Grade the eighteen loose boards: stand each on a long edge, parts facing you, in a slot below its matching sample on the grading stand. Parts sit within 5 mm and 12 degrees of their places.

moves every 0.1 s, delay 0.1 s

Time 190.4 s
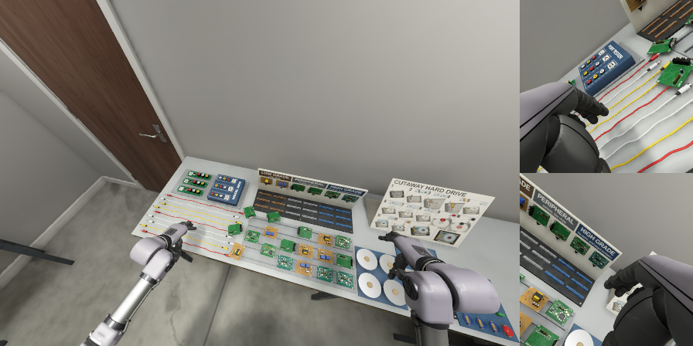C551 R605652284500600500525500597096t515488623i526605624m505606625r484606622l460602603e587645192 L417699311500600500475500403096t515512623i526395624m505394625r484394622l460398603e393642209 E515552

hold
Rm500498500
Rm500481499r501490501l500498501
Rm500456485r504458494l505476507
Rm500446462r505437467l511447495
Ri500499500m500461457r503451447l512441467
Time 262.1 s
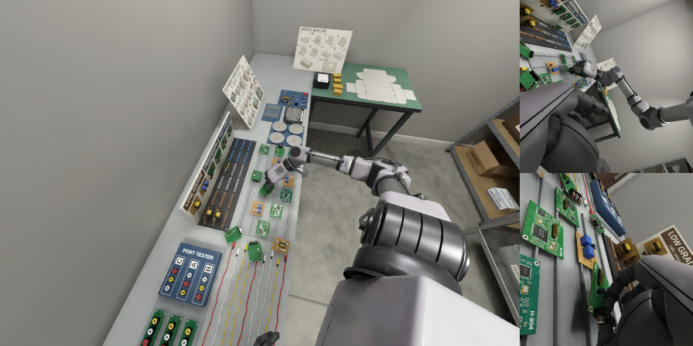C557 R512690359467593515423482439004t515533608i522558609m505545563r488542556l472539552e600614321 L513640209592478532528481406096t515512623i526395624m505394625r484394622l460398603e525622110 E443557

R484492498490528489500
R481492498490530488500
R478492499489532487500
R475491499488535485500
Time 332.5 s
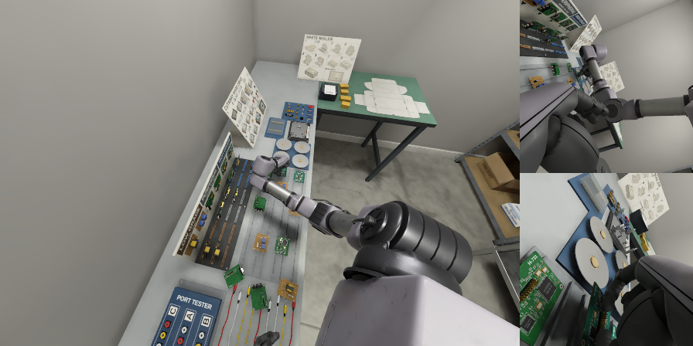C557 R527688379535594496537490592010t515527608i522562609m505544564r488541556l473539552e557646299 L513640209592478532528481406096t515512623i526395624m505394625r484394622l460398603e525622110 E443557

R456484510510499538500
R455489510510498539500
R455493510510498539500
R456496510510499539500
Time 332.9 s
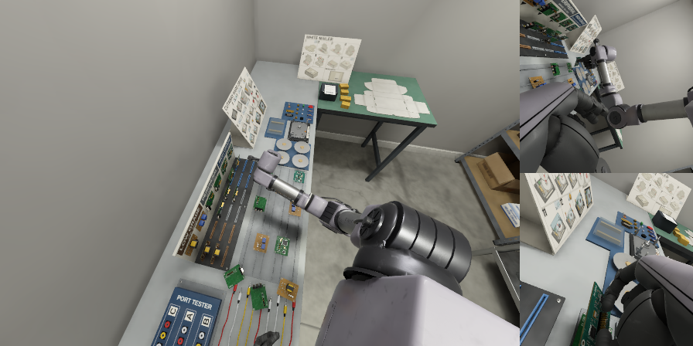C557 R503682385472595513538499592011t515527608i522562609m505545563r488543555l472540551e568645299 L513640209592478532528481406096t515512623i526395624m505394625r484394622l460398603e525622110 E443557

R458499510510499538500
R465503509510498536500
R474506507510499533500
R485506503507499523500
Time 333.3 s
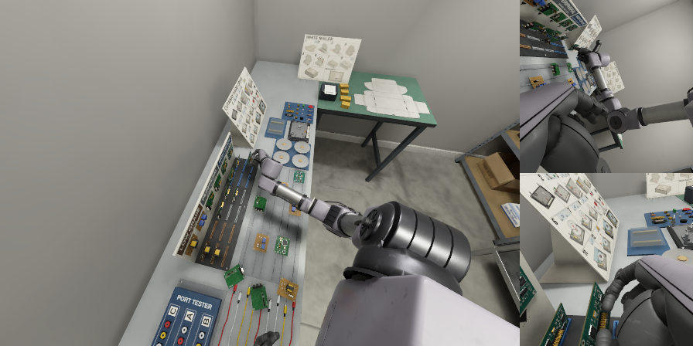C557 R487681389431569523536505593011t515527608i522562609m505545563r488543556l472540551e569646297 L513640209592478532528481406096t515512623i526395624m505394625r484394622l460398603e525622110 E443557

R493504500503499511500
hold
hold
hold
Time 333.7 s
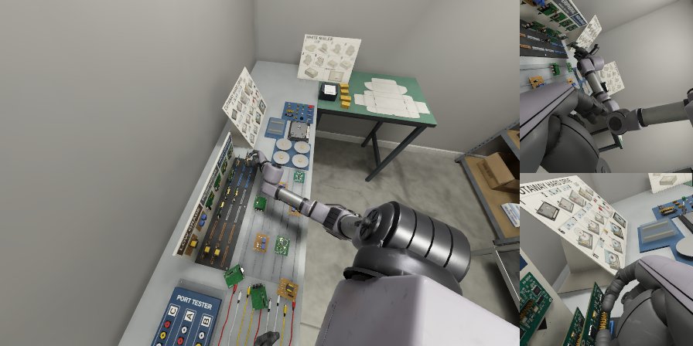C557 R484681389422557525534506594011t515527608i522562609m505545563r488543556l472540551e569647295 L513640209592478532528481406096t515512623i526395624m505394625r484394622l460398603e525622110 E443557

hold
R494510502498499500500
R489519504496499501500
R490518504
R496514501
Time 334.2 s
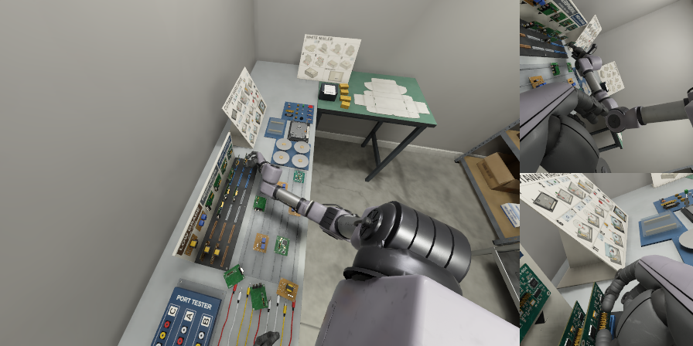C557 R482686390421557523533509594011t515527608i522562609m505545563r488543556l472540551e565647295 L513640209592478532528481406096t515512623i526395624m505394625r484394622l460398603e525622110 E443557

R500511498500500499500
R500508498
R499506501496500501500
R500506503492500502500
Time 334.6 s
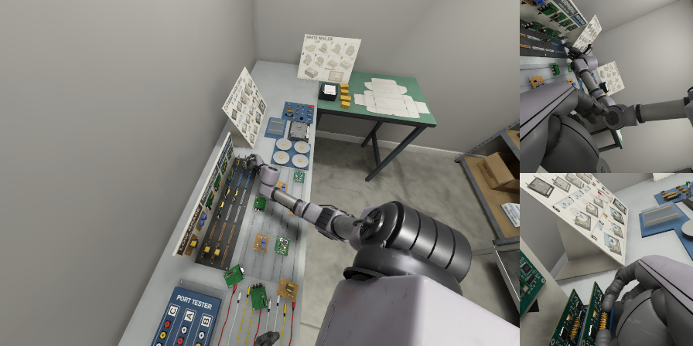C557 R481691390421557522533509594011t515527608i522562609m505545563r488543556l472540551e562648295 L513640209592478532528481406096t515512623i526395624m505394625r484394622l460398603e525622110 E443557

R500503502494500501500
hold
hold
hold
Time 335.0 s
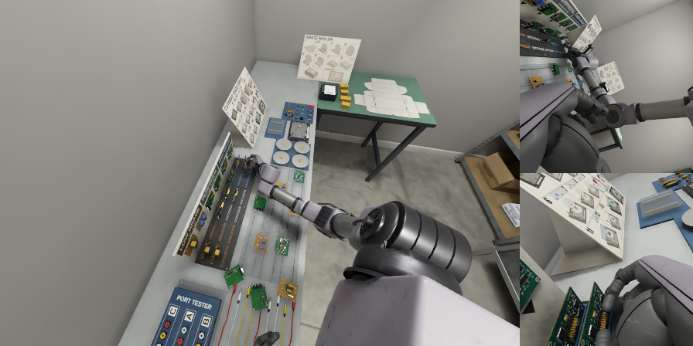C557 R480692390420557518533517593011t515527608i522562609m505545563r488543556l472540551e561647296 L513640209592478532528481406096t515512623i526395624m505394625r484394622l460398603e525622110 E443557

Rt502509497i499492497
Rt501503499i500497499
Rt500499500i500501500
hold
Rt500499500
Rt500498500i500502500
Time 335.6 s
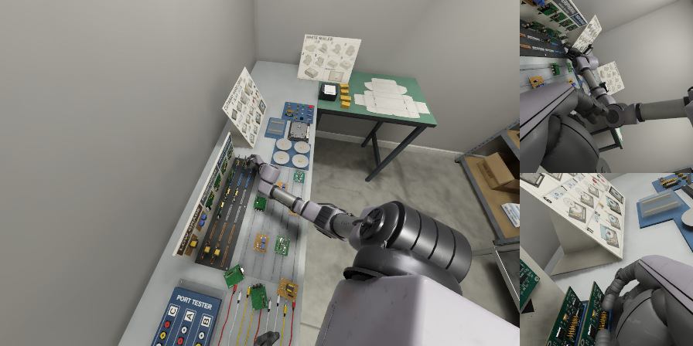C557 R480692390420558518533517593012t515527608i522562609m505545563r488543556l472540551e561647296 L513640209592478532528481406096t515512623i526395624m505394625r484394622l460398603e525622110 E443557

Rt500496500i500504500
Ri501506500m500499503r500499503l500499502
Rt500499500m500499507r500497506l500499504
Rm500498507r500497507l501498505
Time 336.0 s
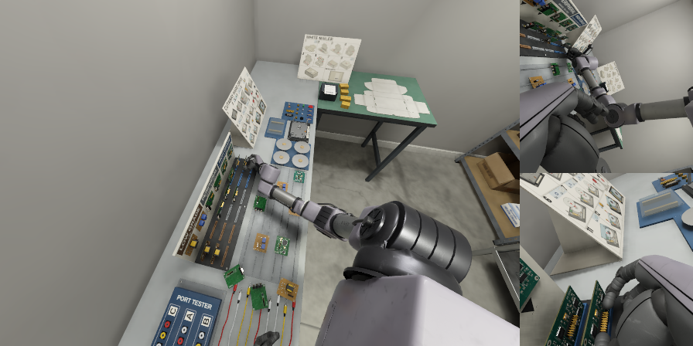C557 R480692390420558518533517593017t515523608i523567609m505544564r488543556l472539552e561647296 L513640209592478532528481406096t515512623i526395624m505394625r484394622l460398603e525622110 E443557

R501499500m500500506r500499506l500499505
R507495499500500498500m500500504r500500504l500499504
R515490497499500494500m500501503r500500503
R529487492496500484500
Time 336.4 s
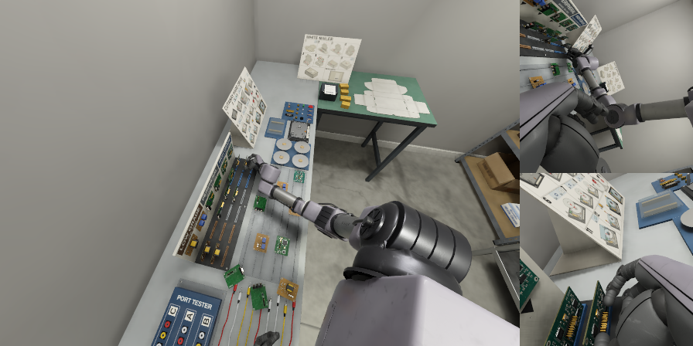C557 R482691390421558518533517593018t515524608i523569610m505543572r489540564l473538558e563647296 L513640209592478532528481406096t515512623i526395624m505394625r484394622l460398603e525622110 E443557

R540487487494500474500l500500501
R548488484493499468500
R551491483493499466500
R552493482493499466500
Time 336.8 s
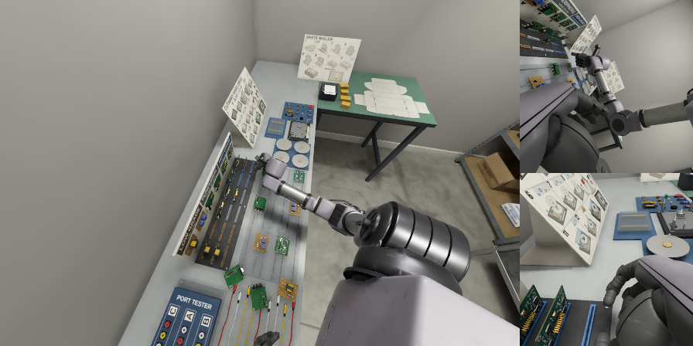C557 R499687385446583513538511592018t515524608i523569610m505544574r489540566l473537559e575644298 L513640209592478532528481406096t515512623i526395624m505394625r484394622l460398603e525622110 E443557

R553495482492499465500
R552497483492500464500
R552498483492500463500
R552500482491499461500
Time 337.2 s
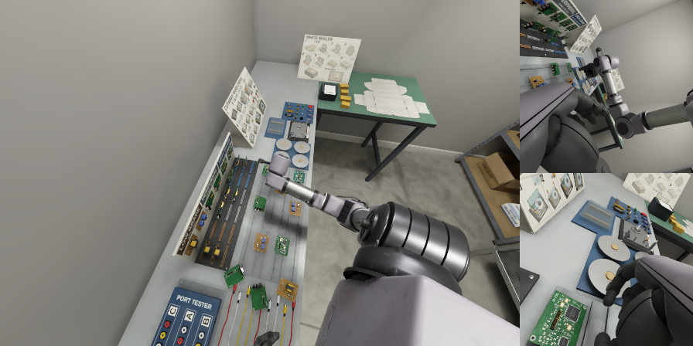C557 R524685377494600503540500592018t515524608i523569610m505544574r489540566l473537560e580642300 L513640209592478532528481406096t515512623i526395624m505394625r484394622l460398603e525622110 E443557

R550503483491499460500
R539504486492500463500
R527505489493500467500
R514504494496500480500
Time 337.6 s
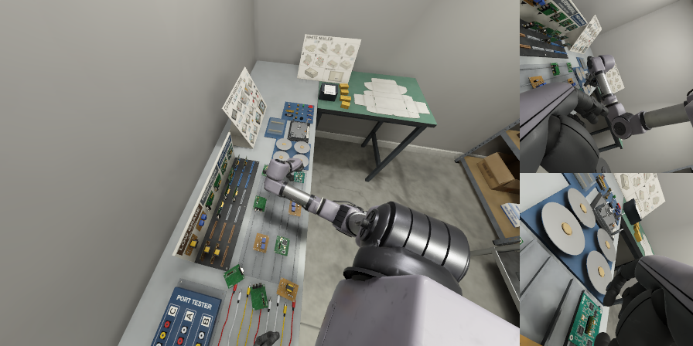C557 R547685369548587491536490593018t515524608i523569610m505544574r489540566l473537560e575645296 L513640209592478532528481406096t515512623i526395624m505394625r484394622l460398603e525622110 E443557

hold
R502500500500500498500
R500500500
hold
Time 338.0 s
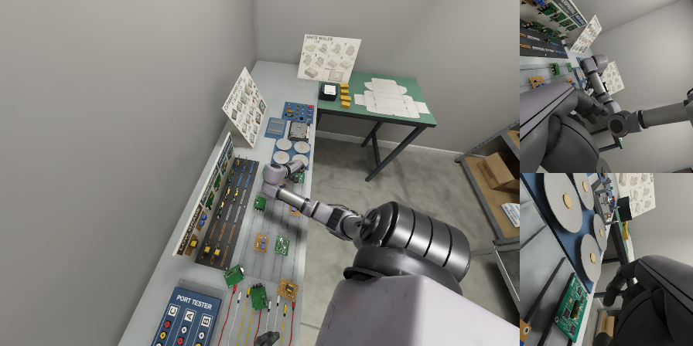C557 R551686367563577488534487593018t515524608i523569610m505544574r489540566l473537560e571647294 L513640209592478532528481406096t515512623i526395624m505394625r484394622l460398603e525622110 E443557

hold
hold
R500500501
hold
R501500501
